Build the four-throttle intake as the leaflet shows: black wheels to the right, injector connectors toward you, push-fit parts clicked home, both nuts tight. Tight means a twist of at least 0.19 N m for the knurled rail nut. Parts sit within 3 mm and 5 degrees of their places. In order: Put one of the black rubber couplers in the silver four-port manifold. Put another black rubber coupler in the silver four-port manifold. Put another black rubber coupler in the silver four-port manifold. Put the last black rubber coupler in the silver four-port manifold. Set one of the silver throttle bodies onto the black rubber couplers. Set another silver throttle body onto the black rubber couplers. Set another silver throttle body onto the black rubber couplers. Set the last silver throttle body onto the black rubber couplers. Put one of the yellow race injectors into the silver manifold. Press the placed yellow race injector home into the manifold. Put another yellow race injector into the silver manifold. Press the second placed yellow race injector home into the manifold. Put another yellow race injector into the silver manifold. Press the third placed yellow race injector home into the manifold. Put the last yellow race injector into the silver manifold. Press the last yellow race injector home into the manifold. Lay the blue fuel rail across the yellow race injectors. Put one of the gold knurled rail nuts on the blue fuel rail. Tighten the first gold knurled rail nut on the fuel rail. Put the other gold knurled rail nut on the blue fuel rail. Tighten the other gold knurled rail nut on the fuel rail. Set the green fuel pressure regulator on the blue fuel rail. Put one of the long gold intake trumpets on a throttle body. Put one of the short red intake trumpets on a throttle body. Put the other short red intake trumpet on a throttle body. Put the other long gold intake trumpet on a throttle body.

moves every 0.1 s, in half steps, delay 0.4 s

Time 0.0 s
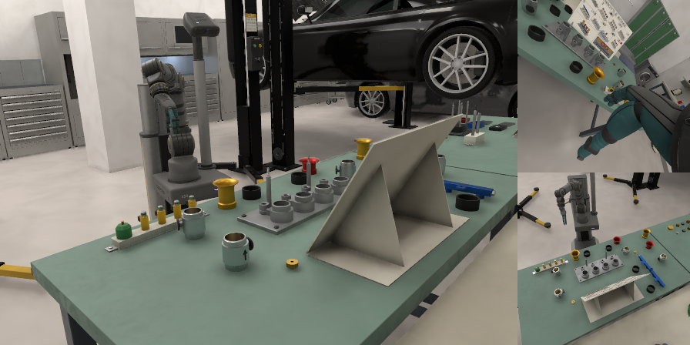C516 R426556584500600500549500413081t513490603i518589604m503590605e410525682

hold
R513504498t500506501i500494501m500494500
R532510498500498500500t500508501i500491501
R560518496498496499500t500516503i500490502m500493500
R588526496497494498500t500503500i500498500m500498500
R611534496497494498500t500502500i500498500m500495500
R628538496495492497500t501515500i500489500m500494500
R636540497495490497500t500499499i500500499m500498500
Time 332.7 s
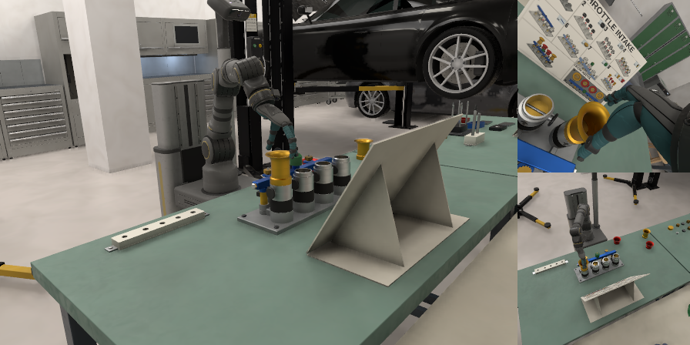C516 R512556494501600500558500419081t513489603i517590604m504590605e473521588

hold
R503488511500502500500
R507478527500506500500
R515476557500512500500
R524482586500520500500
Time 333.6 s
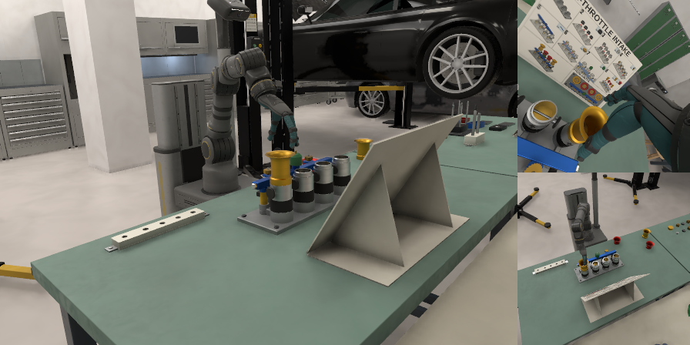C516 R514552499501600500555500416081t513489603i517590604m504590605e472520591

R540502646500544500500
R540508646500546500500
R538516645500550500500
R538526645502550501500
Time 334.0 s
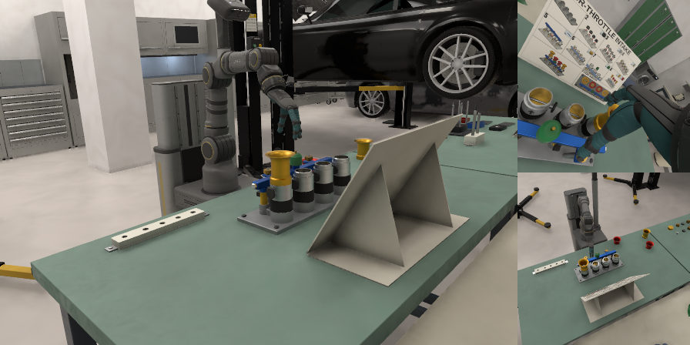C516 R520551520501600500539500408081t513489603i517590604m504590605e465515606

R537536642502552501500
R536546640502550501500
R537556635502550501500
R536566632502550501500
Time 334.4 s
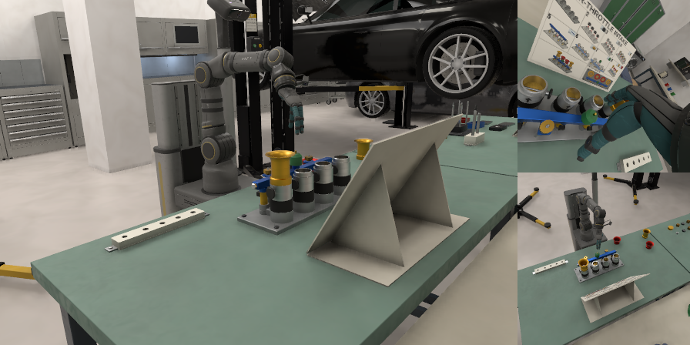C516 R526552543501600500515500401081t513489603i517590604m504590605e457515615

R535572630502550501500
R535576630502548501500
R535576630502546501500
R534576629502542501500
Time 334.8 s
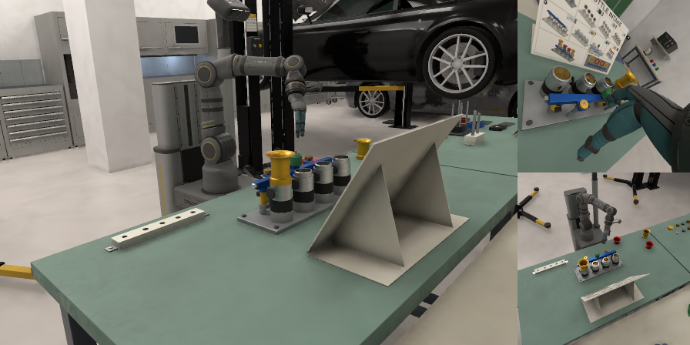C516 R532560565501600500488500401081t513489603i517590604m504590605e457515617

R532576623502538501500
R530576615502534501500
R523572592503528499500
R516566567501520498500
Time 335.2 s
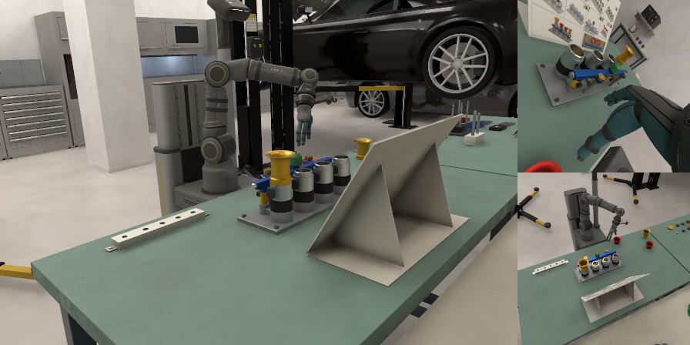C516 R537571586500600499463500407081t513489603i517590604m504590605e465515614

R508546537501512498500
R503526518
hold
hold
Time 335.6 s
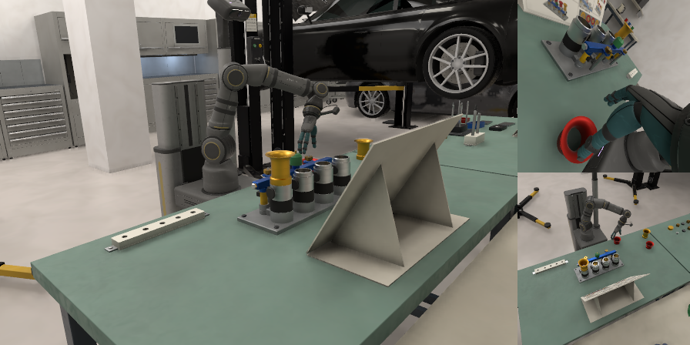C516 R542583603500600500447500415081t513489603i517590604m504590605e478517610

hold
hold
R499506497
R499514497
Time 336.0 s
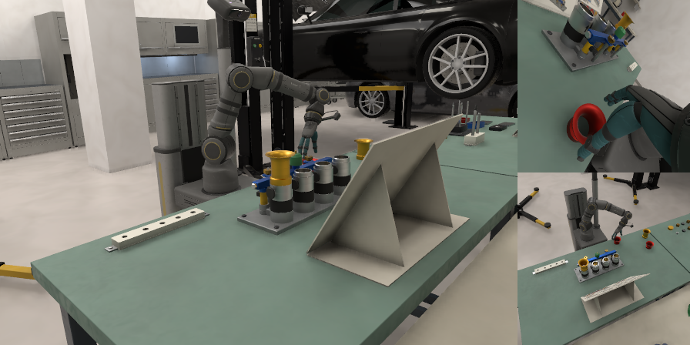C516 R543588607500600500444500417081t513489603i517590604m504590605e483519610

R499526497
R499536497
R499540497
R499540497t500505502i500497501m499497500
R501532498t500507502i500495502m499495500
R499524497
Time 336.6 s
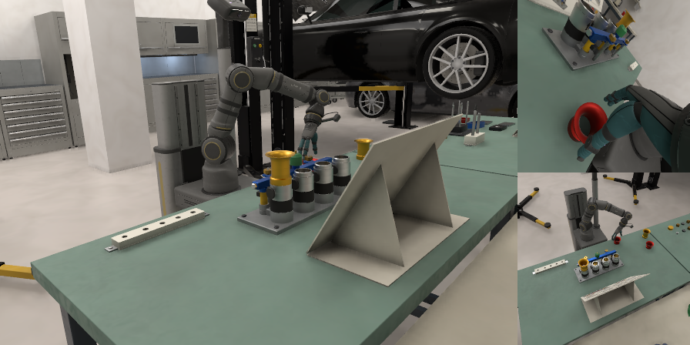C516 R543590607500600500444500417081t513489603i517590604m504590605e483519610

R499514497500502500500i500495501m500496500
Rt500499500i500501500m500496500
Rm500496500
R500504500m500495500
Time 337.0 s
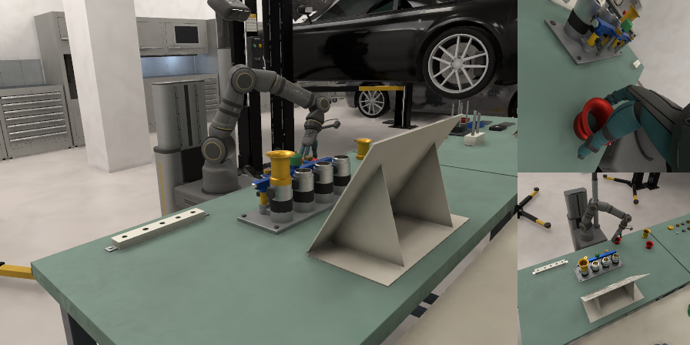C516 R543596607500600500444500417081t513492604i517587605m503588605e486520609

Rm500495500
Rm500495500
Rm500495500
Rm500495500
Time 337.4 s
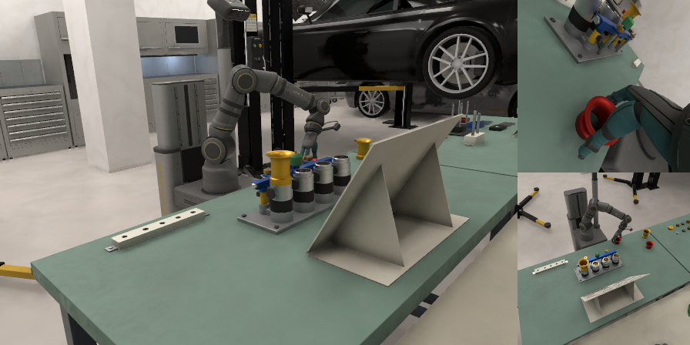C516 R543597607500600500443500418081t512491604i517586605m503583605e486520609

Rm500495500
Rm500495500
Rm500495500
Rm500495500
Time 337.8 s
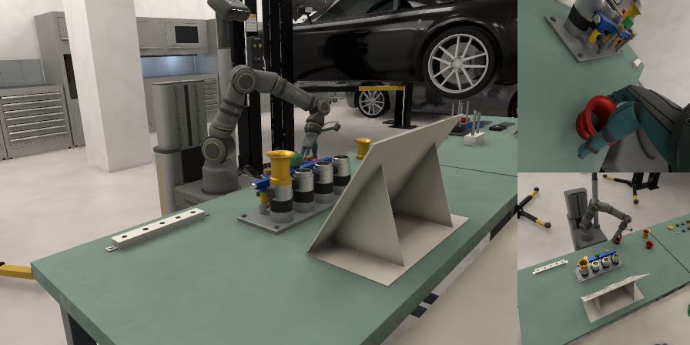C516 R543598607500600500443500418078t512492604i517587605m503577605e486520609

Rm500495500
Rm500495500
Rt500505501i500499500m500500499
R499500497t500511502i500496501m500499499
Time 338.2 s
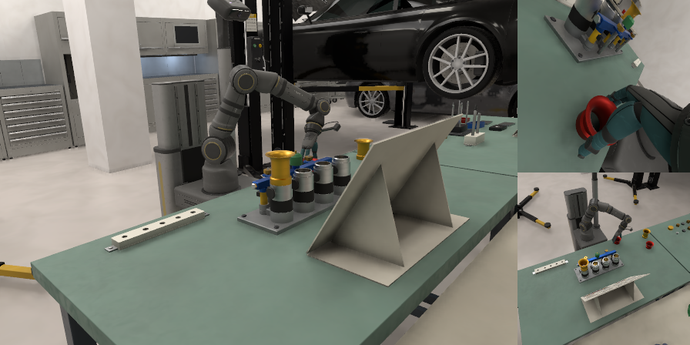C516 R543598607500600500443500418075t512492604i517587605m503571605e486520609

R500498496500498500500t500516503i500493502m500498499
R501482491500496500500t500515503i500492502m500496500
R500464479500490500500t501514502i500492502m500496500
R501442454500480500500m500495500
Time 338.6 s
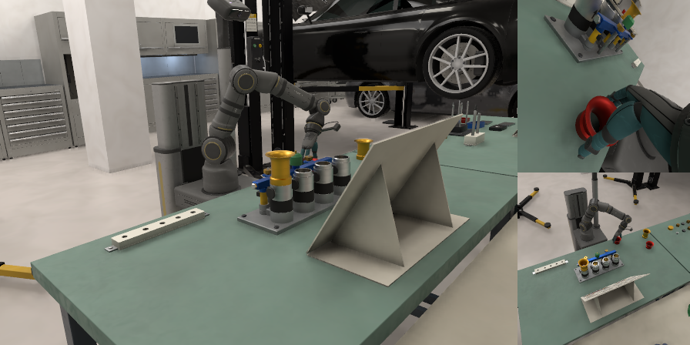C516 R543598607500600500443500418073t512491604i517587605m503567606e486520609

R500428428500470500500
R501420403500458500500m500495499
R501414384500448500500
R501412375500440500500
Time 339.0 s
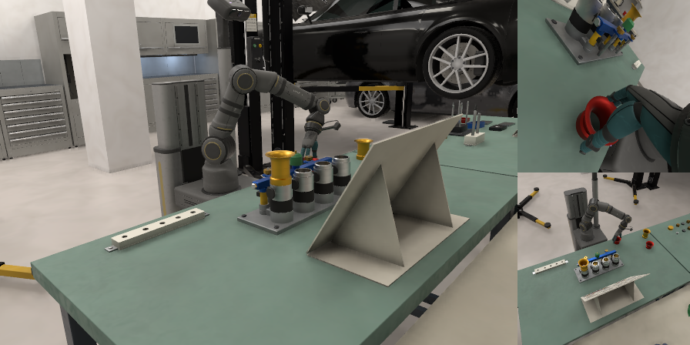C516 R543596606500600500445500417068t512496605i518584606m503568605e485520609

R501412371499434502500
R501412371497430501500
R501412371497426501500
R501412371498424499500t499512501
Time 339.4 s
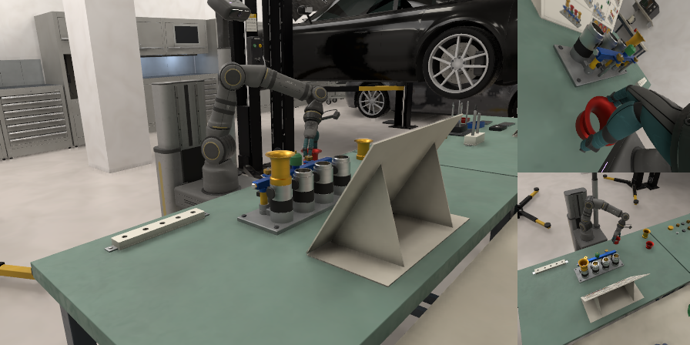C516 R543584593500600501463501407065t513497605i518584606m503567605e475516610

R500412370498424499500
R500414370498424499500
R495420370498426499500
R491434372497430498500
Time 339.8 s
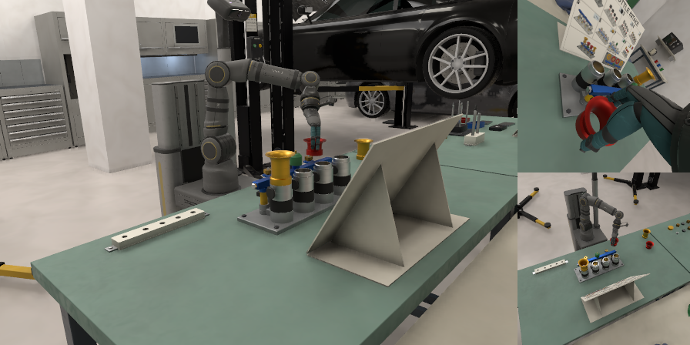C516 R544572576500600501493501400065t513497605i518584606m503567605e465515613

R482448376497434498500
R475466381497440498500
R466484385498444499500
R457504387498446499500
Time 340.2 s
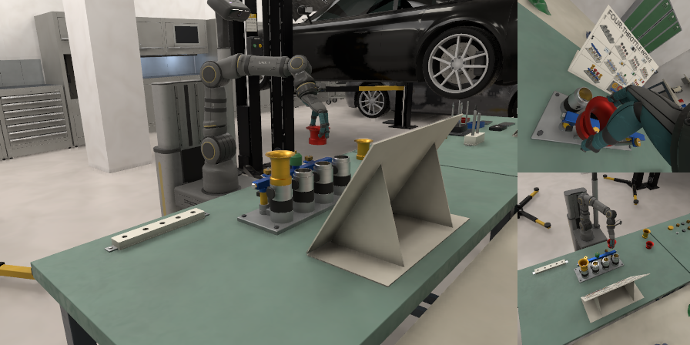C516 R544557554499600501539502408064t512498605i518583606m503566605e463515613

R449522389498446499500
R441536391498448499500
R440548397498452499500
R449552417498462499500
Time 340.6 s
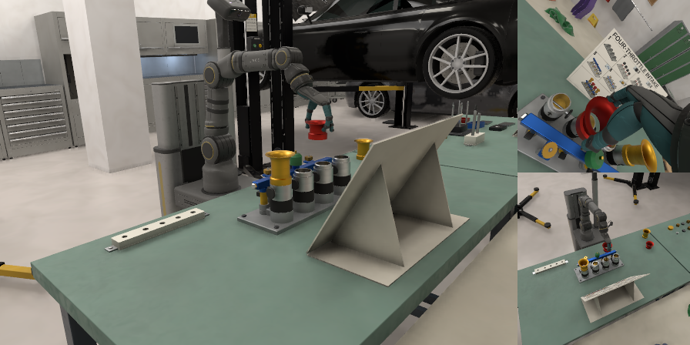C516 R541551535500600501567501426064t512498605i518583606m503566605e466515607

R461552440498472499500
R478538466
hold
R497508494
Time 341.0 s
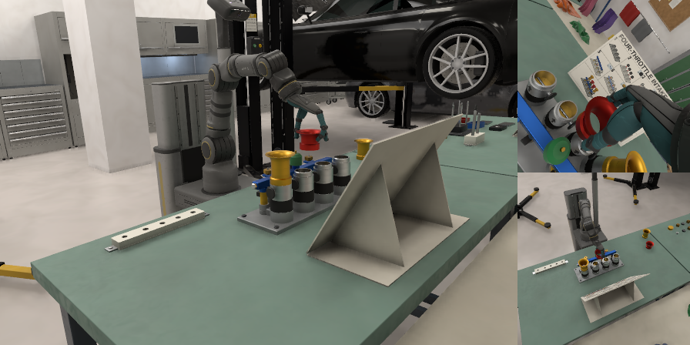C516 R532555518499600501585501447064t512498605i518583606m503566605e471518597

R499502497500498500500
hold
hold
hold
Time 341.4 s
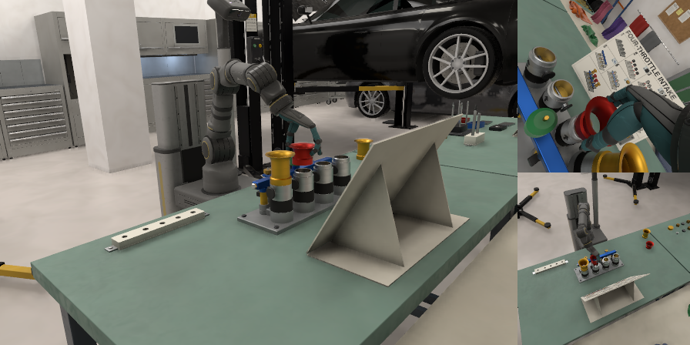C516 R528562510500600500591500458064t512498605i518583606m503566605e472520591

Rt500515502i499490502m501495500
R500504500502500501500t501528500i499482502m501491498
R501508498504500500500t502537498i499476502m501488497
R503512499t502538498
R503514499507500500500t502537496i500477501m500486497
R503516499t501536496
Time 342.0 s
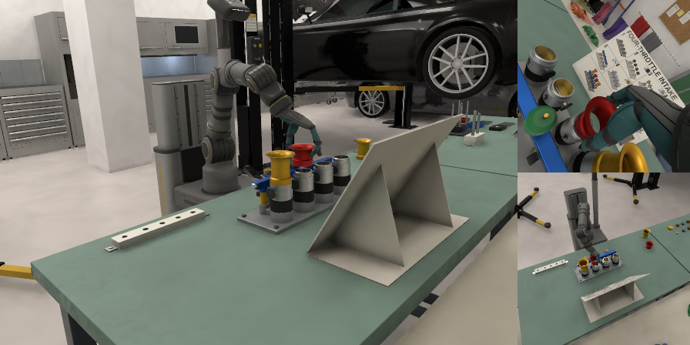C516 R527563510500600500591500459064t512498605i517583606m503566605e472520590

R501516498
R501514498
R501514498
R500514500
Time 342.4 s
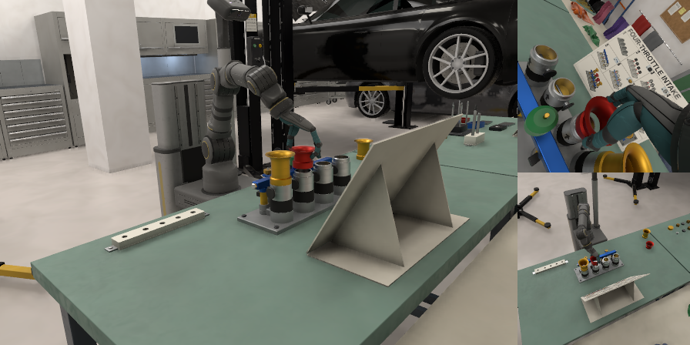C516 R528564510500600502591501459059t513502605i517580607m504566605e473520589

R500516500
R498514499
R498514499
R499514497
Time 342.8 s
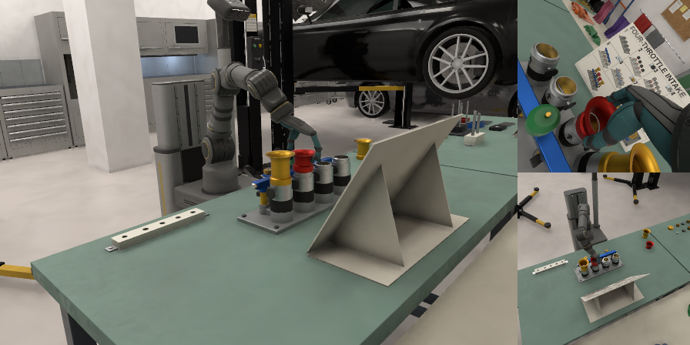C516 R528567510500600504591502459057t513503605i518579607m503566605e473521589

R500514500
R500518500
R501520498
R501524498
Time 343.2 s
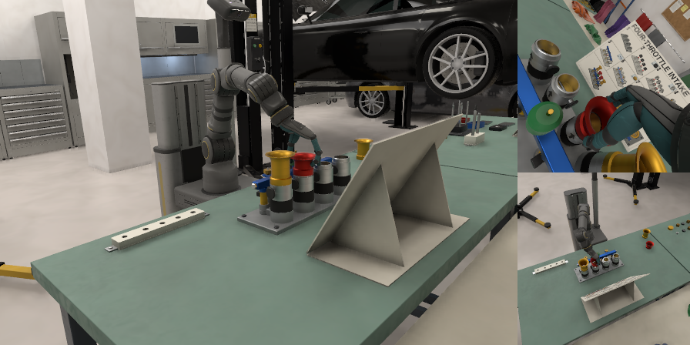C516 R528569510500600504591502459057t512503605i518579607m503566605e473521589

R501528498
R501532498t502536496i499478500m500488497
R501536498
R502500497502500501500
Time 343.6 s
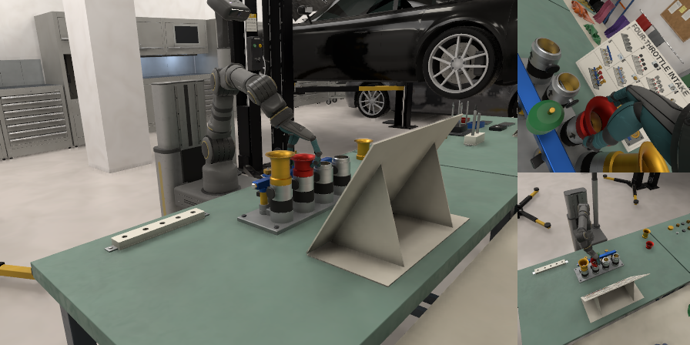C516 R528570510501600503591501459057t512503605i518579607m503566605e473520589

R502500497
hold
hold
hold
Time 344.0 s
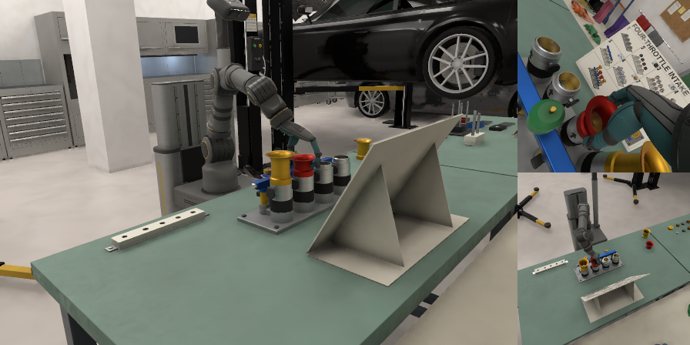C516 R528570510501600502591500459056t512503605i518577607m503565605e473520589

hold
R501498498502500501500
R501494498
hold
R501494498
hold
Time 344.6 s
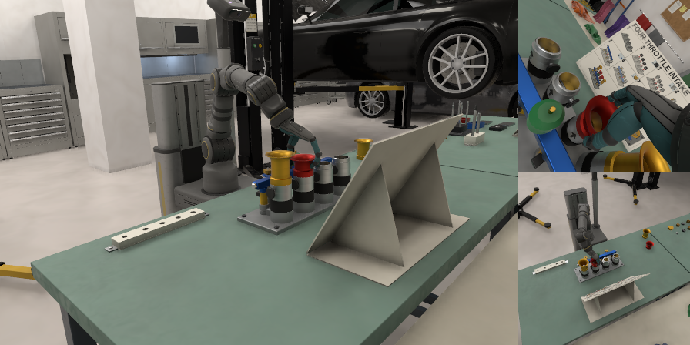C516 R528570510501600503591501459055t512503605i518577607m503565605e473520589

hold
R501498498t501518500i499490501m501493499
Rt499500500i500499500m500499500
Rt500499500i500501500m500501500
Rt500499500i500501500m500502500
Ri500502501m500502500
Rt500500501i500502501m500503500
R500498500t500494500i500506499m500514500
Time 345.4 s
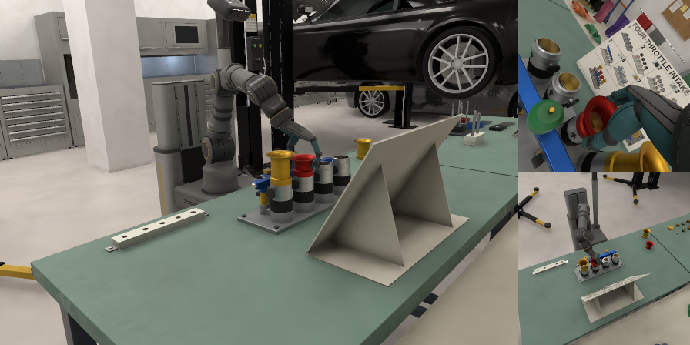C516 R528570510500600504591501459059t513500604i518578606m503566605e473520589

R500498500t500490499i499507498m500522500
R500498500t501491498i499507498
Rt501494498
R501498498t500499500i500502500m501503500
R501496498
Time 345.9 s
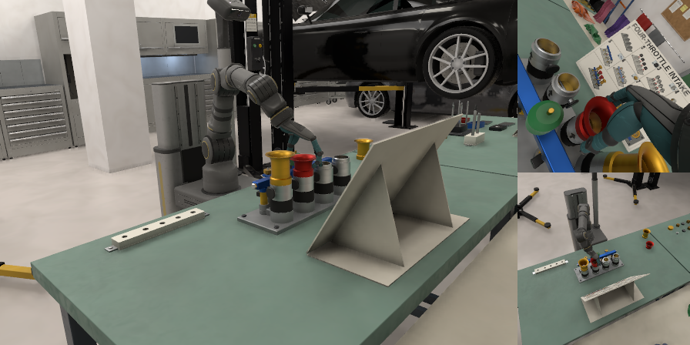C516 R528570510500600504591501459069t512496604i518584606m503571605e473520589

R498488499t500502501
R498476499
R498458499
R500448500
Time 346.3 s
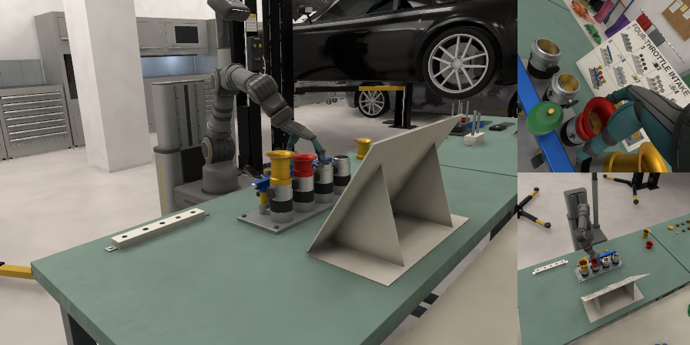C516 R528569510500600504591501459081t513488603i517589604m503590605e473520589

R500458500
R500474500
hold
hold
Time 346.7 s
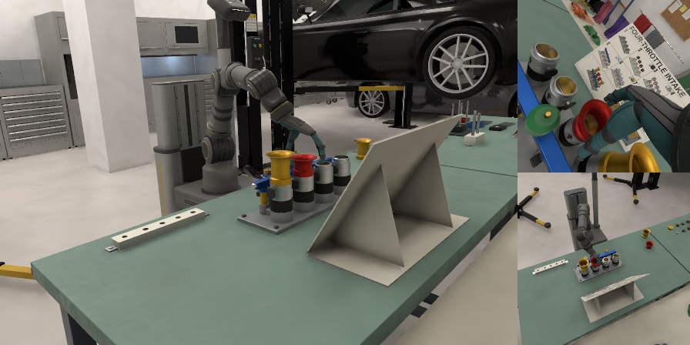C516 R528565510500600504591501459081t513489603i518590604m504590606e473520589

hold
hold
R509488508
R518480520500498500500
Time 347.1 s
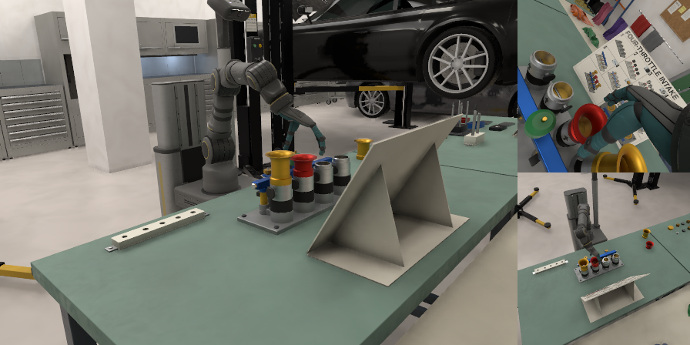C516 R528561510500600504591501459081t513489603i518590604m504590606e473521588

R538476546500496500500
R556482567500496500500
R575490590500494500500
R584494605500492500500
R591498614500490500500
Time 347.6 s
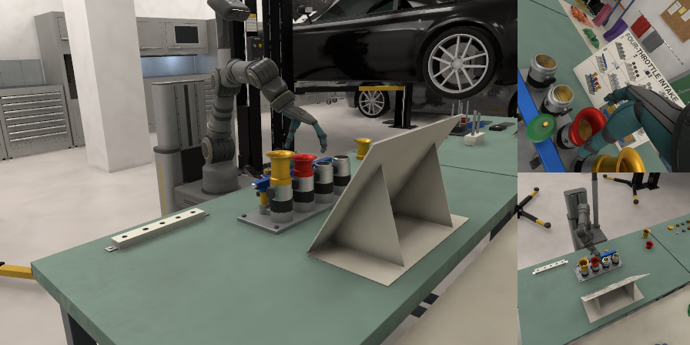C516 R530559512500600504591501459081t513489603i518590604m504590606e473520589

R594498616498490499500
R596498617498490499500
R596498617498490499500
R595502618500488500500
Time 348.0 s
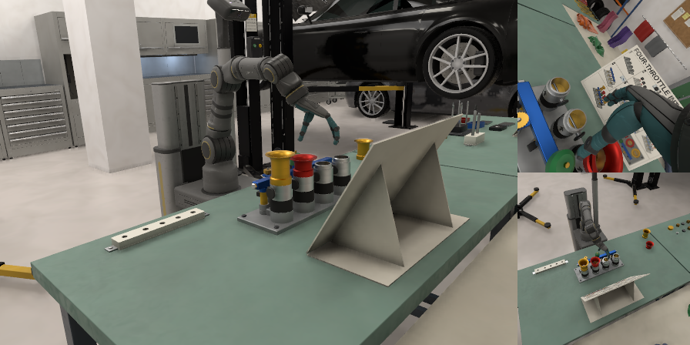C516 R541557526500600504593502462081t513489603i518590604m504590606e473518595

R595504618500488500500
R595510618500488500500
R594516616498488499500
R593524615498488499500
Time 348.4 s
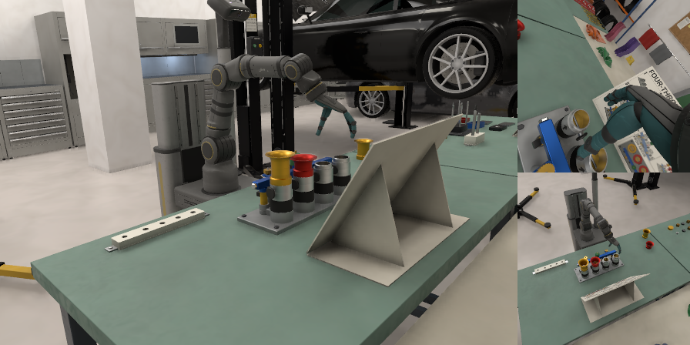C516 R556557544500600503595501467081t513489603i518590604m504590606e473517601

R593530615498488499500
R593536615498488499500
R591542614499488497500
R589548613499486497500
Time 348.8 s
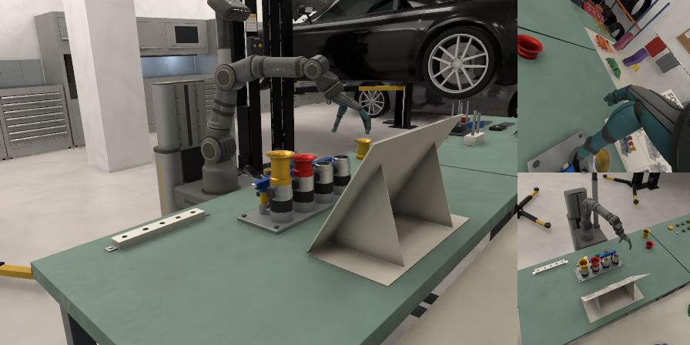C516 R571559563499600502596501474081t513489603i518590604m504590606e476517602

R589550610499488497500
R589552610500488500500
R589552610500488500500
R589552610498490499500
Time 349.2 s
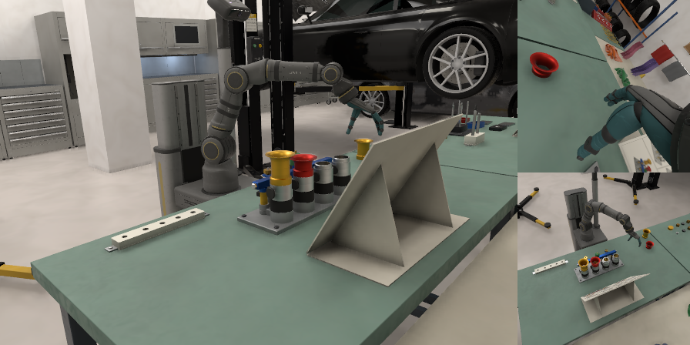C516 R586565581499600501598501480081t513489603i518590604m504590606e483520603

R589552610499490497500
R583554607499492497500
R577554598501492498500
R561556578501494498500
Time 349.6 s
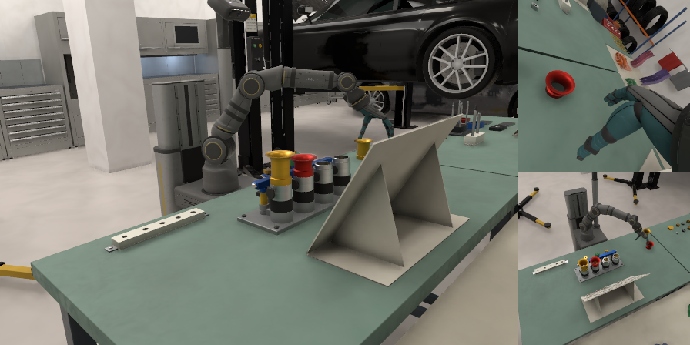C516 R600573598499600501599501486081t513489603i518590604m504590606e494525605

R545552554
R526538531
R512520514499498497500
hold
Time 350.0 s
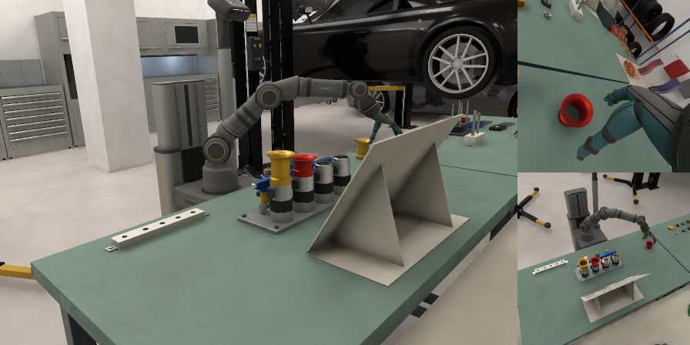C516 R613582614499600500600501491081t513489603i518590604m504590606e508535609

R500502500
hold
hold
R497506498
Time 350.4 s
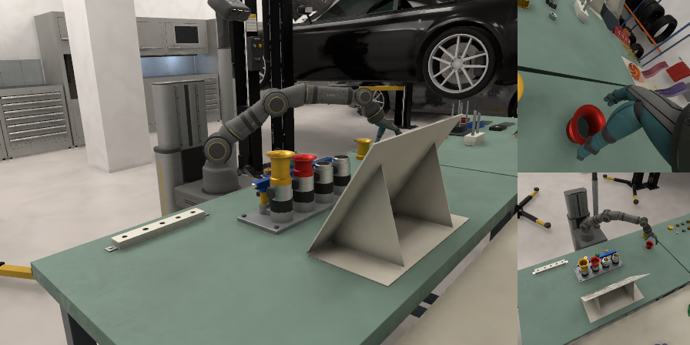C516 R618588620500600500600500492081t513489603i518590604m504590606e513541612

R495514497
R495526497
R498534496
R499540497
R498540499t500503501i500493502m500497500
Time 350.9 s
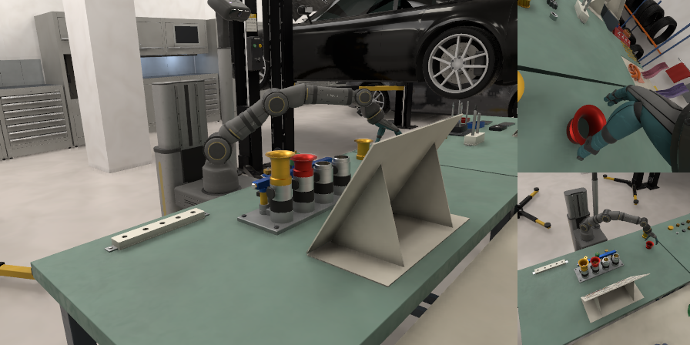C516 R618588620500600500600500493081t513489603i518590604m504590606e513541612

R498534499t500505501i500490501m500495499
R498522499i500491501
R498512499t500505501i500495500m500496500
R498506499t499506500i500495500m500494500
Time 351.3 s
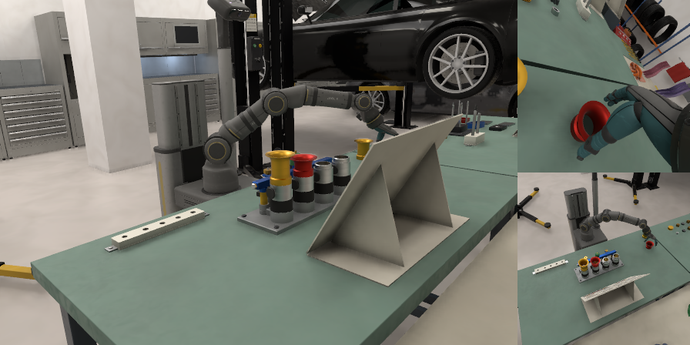C516 R618593620500600500600500493081t513489603i518590604m504590606e513541612

Ri500494500
Rt500499500i500499500m500495500
Rm500495500
Rm500495500
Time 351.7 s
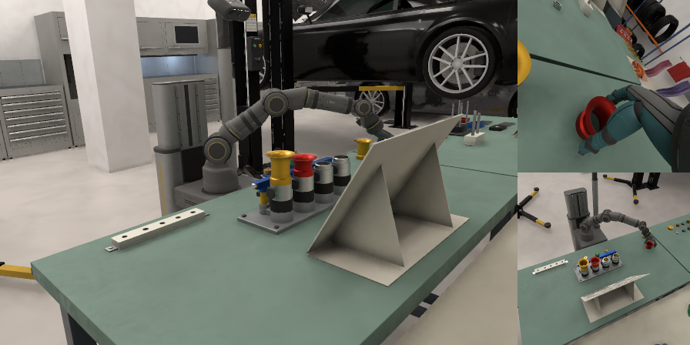C516 R618597620500600500600500493075t513495604i518580605m504585605e513541612

Rm500495500
R499498497m500495500
Rm500495500
Rm500495500
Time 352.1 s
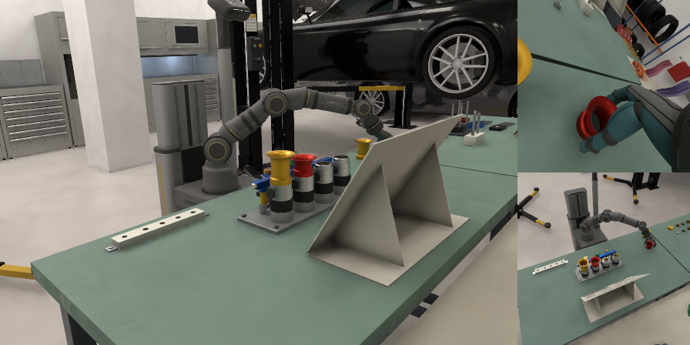C516 R618598620500600500600500493071t513495604i518578605m504579605e513541612

Rm500495500
Rm500495500
Rm500495500
R498500499m500498500
